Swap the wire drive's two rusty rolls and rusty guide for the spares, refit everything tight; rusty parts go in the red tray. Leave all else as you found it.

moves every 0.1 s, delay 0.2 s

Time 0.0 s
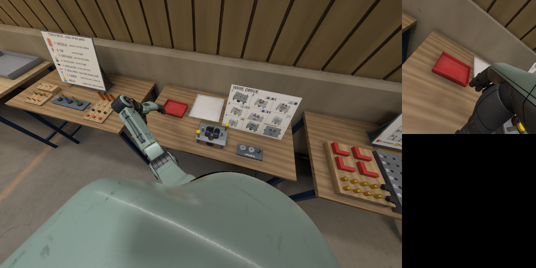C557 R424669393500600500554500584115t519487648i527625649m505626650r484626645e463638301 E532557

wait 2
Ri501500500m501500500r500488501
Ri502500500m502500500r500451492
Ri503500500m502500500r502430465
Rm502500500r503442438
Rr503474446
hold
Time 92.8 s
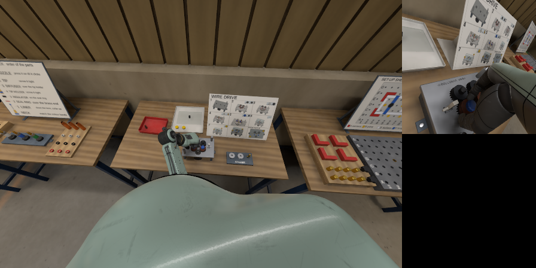C556 R485694361500600500586500551015t519534648i520584651m508552590r487548580e489664265 E474556

R509500495i499504501
R506500489t498505499i499505501
R507501488t496506499
R510501489t494508498
R508500490t494510498
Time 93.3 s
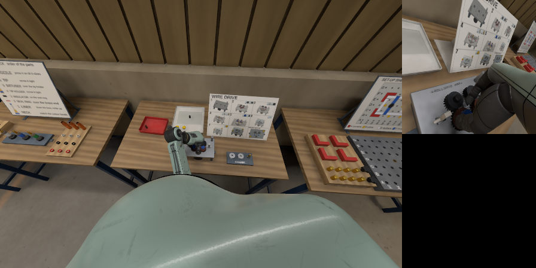C556 R492694362499600500586500551017t524528650i521576650m508552590r487548580e491664264 E474556

R493500487t495512498i500501500
R478500486
R481500495t501501500
R491501505t502496501
R494501511
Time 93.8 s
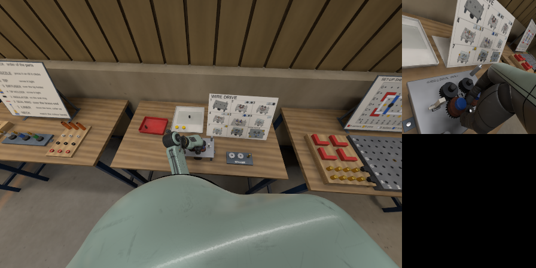C556 R489694356500600500586500551009t517538648i520579650m508552590r487548580e491665259 E474556

R492501512i501492499
R488501511t501499500i502490499
R491500509i502488498
R508500512i502486498
R523500514i501489498
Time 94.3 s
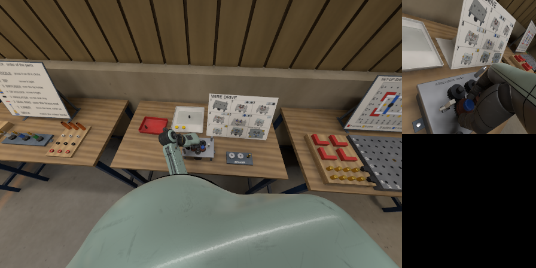C556 R486694360500600500586500551016t519534649i520586651m508552590r487548580e489664264 E474556

R521500505i500498500
R510500495i499504501
R505500489i499505501
R506501488t495506499
R510501489t493507498
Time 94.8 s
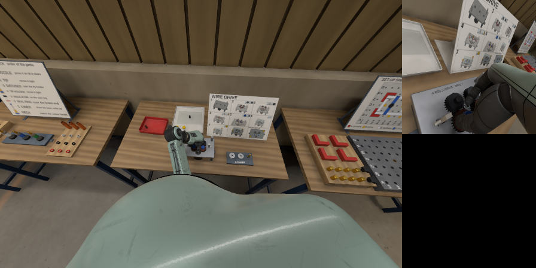C556 R492694363499600500586501551015t524529650i521575650m508552590r487548580e490664266 E474556

R510501491t492509498i499502500
R501501492t493512498
R490500494t498511498
R488500500t500505499
R491500505t503498501
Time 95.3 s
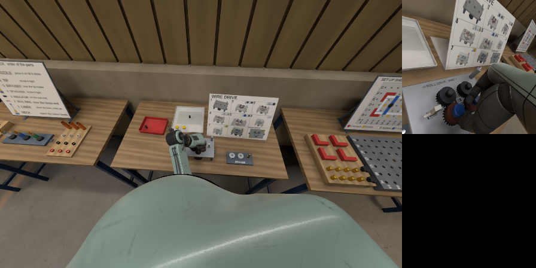C556 R494694359500600500586500551012t516534648i520578650m508552590r487548580e491665261 E474556

R496500506t503495501
R499500504
hold
hold
hold
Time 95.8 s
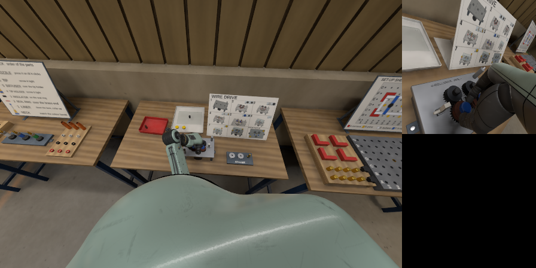C556 R490694360500600500586500551012t519534649i520579650m508552590r487548580e491665263 E474556

hold
R496500495
R491500492
R491500497i500499500
R492500503i501494499
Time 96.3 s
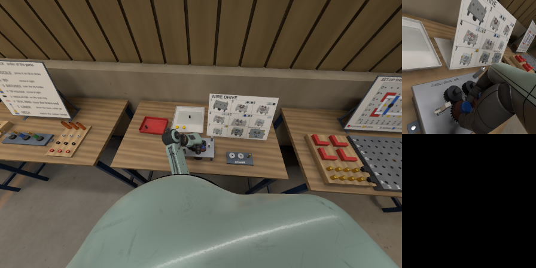C556 R489694359500600500586500551014t519534649i520582651m508552590r487548580e490665262 E474556

R490500506i501491498
R491501508i501489498
R506501513i502487498
R521500515i502488498
R520499506i500497499
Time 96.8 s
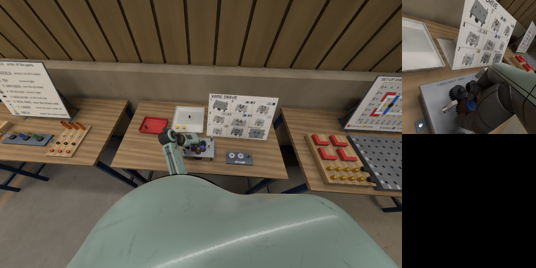C556 R485694361500600500586500551015t519533648i520584651m508552590r487548580e489664265 E474556

R510499495i499503500
R506500489t498505499i499505501
R506501488t495507499
R509501489t494508499
R509500490t493510498
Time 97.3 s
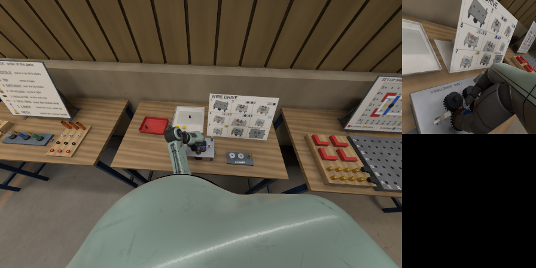C556 R492694362499600500586500551017t524528650i521577649m508552590r487548580e491664265 E474556

R494500487t495512498
R478500485t498511498
R480500494t501501500
R491500505t503497501
R496501508t503495501
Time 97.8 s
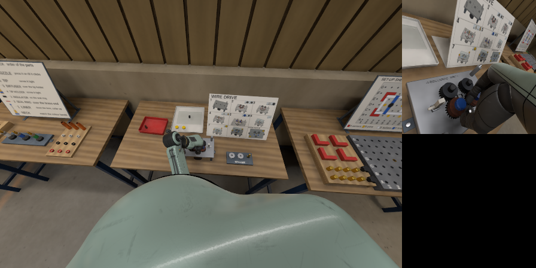C556 R489694356500600500586500551008t516538648i521579650m508552590r487548580e491665259 E474556

R496501508i501492499
R500501507i501491499
R504501506i502490498
R504501504i502490498
R503500502500502500500
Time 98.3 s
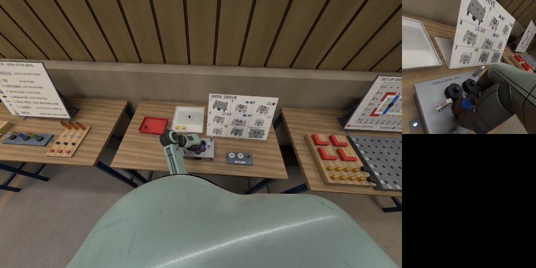C556 R488694359500600500586500551014t520534649i520583651m508552590r487548580e490665262 E474556

R502500501500515500500
R500500501500526500500i500495499
R499500501500519500500
R499499500500507500500i499498500
R500499499
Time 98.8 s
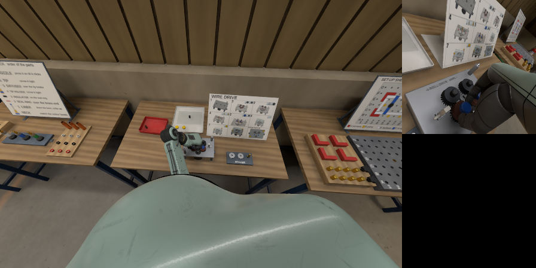C556 R490694360500600500595500532011t520534649i521576649m508552590r487548580e488663268 E474556

Ri500499500
Rt500502500
Rt500506500i500501500
hold
Rt500502500
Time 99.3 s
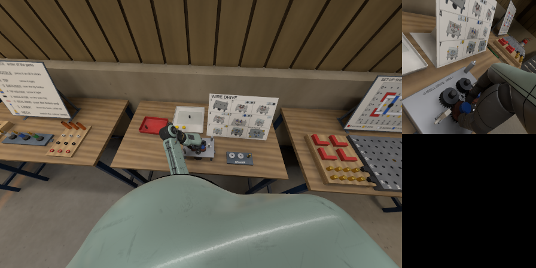C556 R490694360500600500597500526011t520534649i521577650m508552590r487548580e488663270 E474556

Rt501506498i501493498m500500499r500500499
Rt501512496i502486496m500500496r500500496
Rt502517494i503482494
R500499500500499500500i502483495m500500496r500500496
R500498500500498500500m500500496r500500497
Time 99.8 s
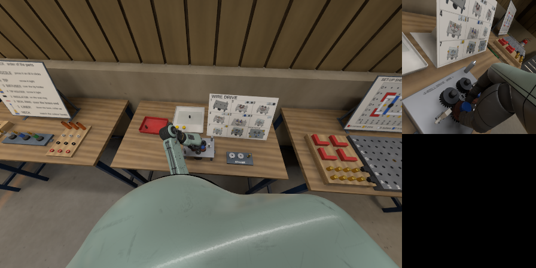C556 R490694360500600500597500526007t520538649i521576650m508552588r487548578e488663270 E474556

R500497500500495500500r500500497
R500496500500491500500m500500496r500500497
R500497500500483500500m500500496r500501497
R500497500500476500500r500501497
R500497500501469500500m500500496r500501497
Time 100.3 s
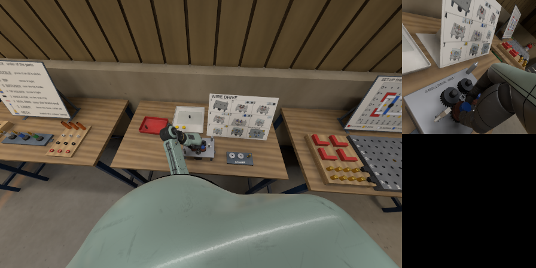C556 R490694360500600500594500534007t520538648i521575650m508552582r487548573e489663268 E474556

R500497500501463501500
R500497500501462501500t501516495m500501497r499501498
R500497500501465500500
R500497500501467500500
R500498500501468501500i503484495r500502499
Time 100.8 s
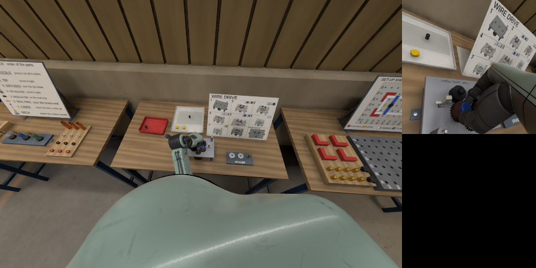C556 R490694360500600499558501581007t520538648i521575650m508553577r487550569e494666254 E474556

R500498500501468501500
R500498500500468500500
R499498500500468500500
R499498500500468501500
R499498500500468501500
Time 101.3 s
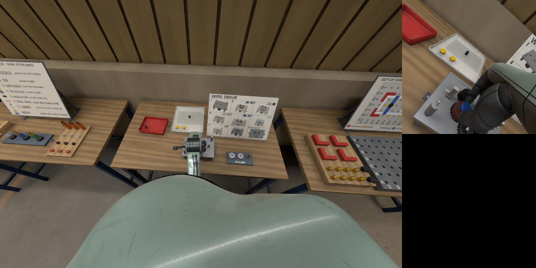C556 R490694360500600500500500600007t520538648i521575650m508553576r486552567e495666249 E474556

R499498500500468500500
R499498500500465500500
R499498500499462501500
R499498500499461501500
R499498500499461500500
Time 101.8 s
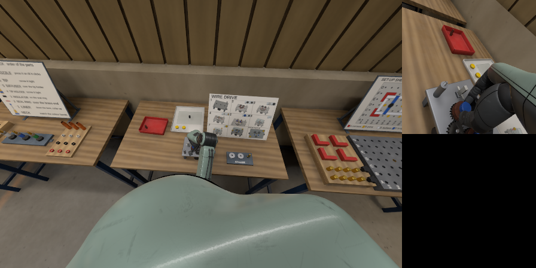C556 R490694360501600501441500580007t520538648i521575650m508553576r486552567e498665259 E474556

R499497499499463500500
R499497499499469500500
R499497499499477500500
R500500499499487500500
hold
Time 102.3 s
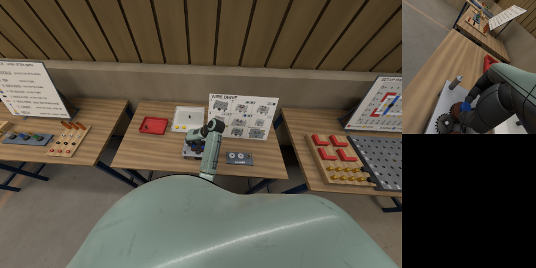C556 R490693360500600501403500524007t520538648i522575650m508553576r486552567e503661278 E474556

hold
hold
R500494500500502500500
R500486500500505500500
R499478503500509500500
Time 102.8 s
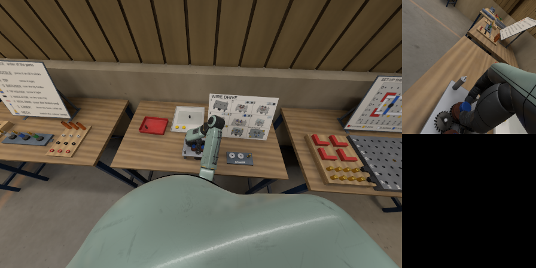C556 R490693360500600500401500512007t520538648i522575650m508553576r486552567e503660281 E474556

R498475508500512500500
R496480523500516500500
R494489538499519500500
R493500546500523500500
R493509547501526500500
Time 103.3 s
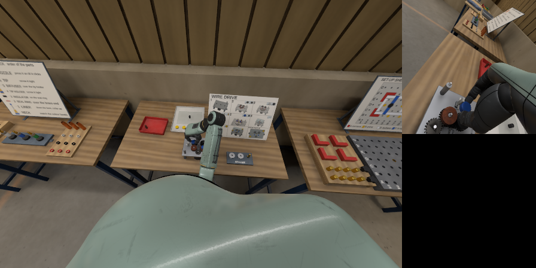C556 R489682366500600500405500531007t520538648i522575650m508553576r486552567e503659284 E474556

R493515544501527500500
R493517543501527500500
R493521542502527500500
R494524541502527499500
R494526539502527499500
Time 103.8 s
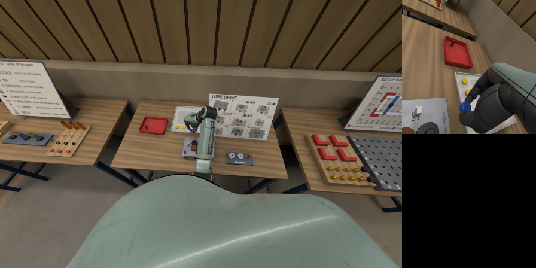C556 R485688392499600498434501575007t520538648i522575650m508553576r486552567e500655293 E474556

R494529537502527499500
R495533533502527499500
R495536527502526499500
R497534517502520499500
R498529507502512499500
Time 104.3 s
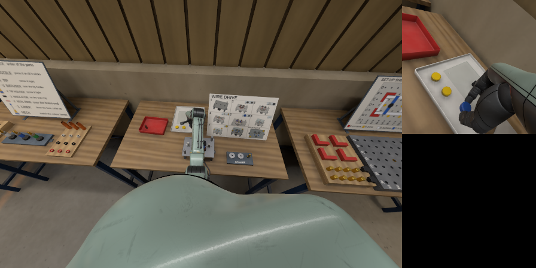C556 R483702411500600498474502597007t520538648i522575650m508553576r486552567e496652298 E474556

R499521501502506500500
R500514499
R501508499
hold
hold
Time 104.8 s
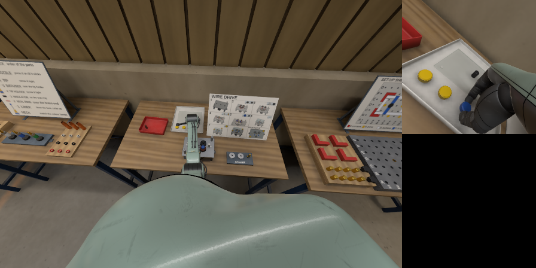C556 R482716416499600500495500600007t520538648i522575650m508553576r486552567e493651300 E474556

hold
Rt501508498i501492498
R500500500500501500500t500499500i500499500
R500499500500502500500i500501500
hold
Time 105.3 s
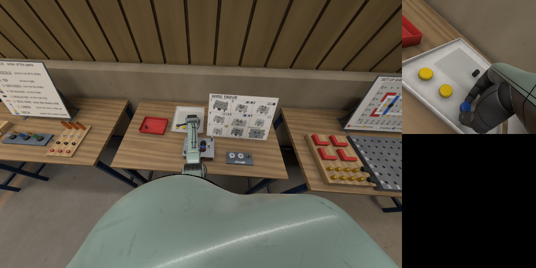C556 R482717416500600500495500600008t520538648i522575650m508553576r486552567e493651300 E474556

R499500500500502500500t500500499i500501500
R500500500t500499500i500501500
Rt500497500i500502500
Rt500498500
Rt500498500m500499503r500499502
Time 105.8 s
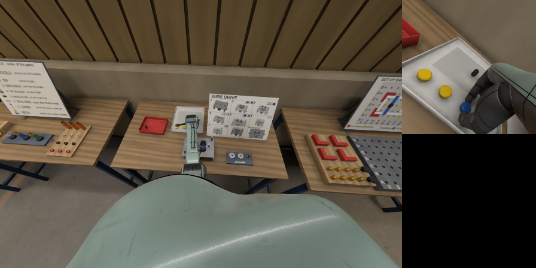C556 R482716416500600500498500600011t520535648i521578650m508553576r486552567e493651300 E474556

Ri499501500m500499507r500497507
R500498500m500498509r500497508
R500493500t500499501m500500507r500498508
R500486499m500501505r500499506
R502477495500502500500m500501504
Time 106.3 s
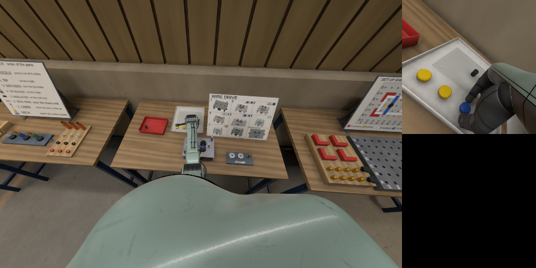C556 R482716416499600500498500600013t520533648i521580650m508551584r486549574e493651300 E474556

R505470488499503500500
R508467478499504500500m500500502
R512466470500505499500
R515469465499505499500m500500501
R516472462499505500500
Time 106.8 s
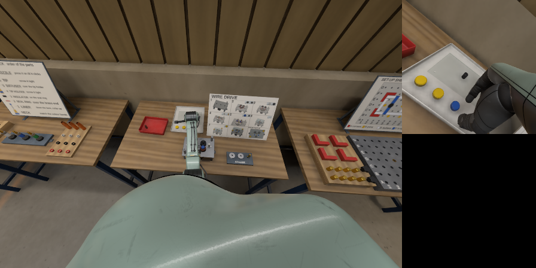C556 R485701408500600501504499600014t519532649i521580650m508552589r486548579e493654294 E474556

R517474461499505500500
R517476460499505500500
R517477459498506500500
R518479458498506500500
R518482458499505500500
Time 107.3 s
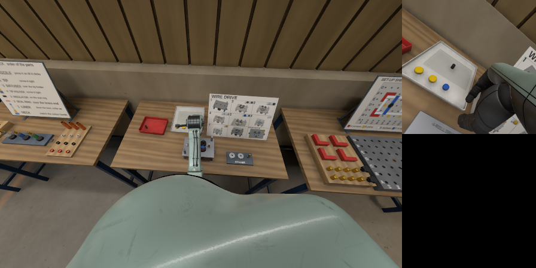C556 R493686387500600502513499599014t519532649i521580650m508552589r486548579e495661278 E474556

R518486457499505500500
R517494458498505500500
R516502461498505499500
R511509474
R505514487499502500500
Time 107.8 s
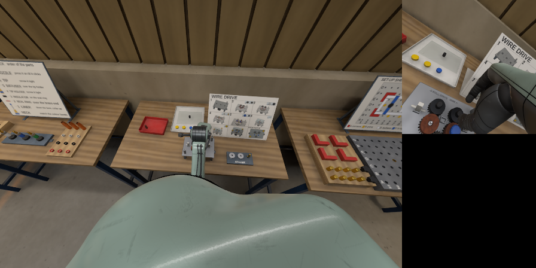C556 R503679364499600501524499597014t519532649i521580650m508552589r486548579e496665261 E474556

R502511496
hold
hold
hold
R500507499
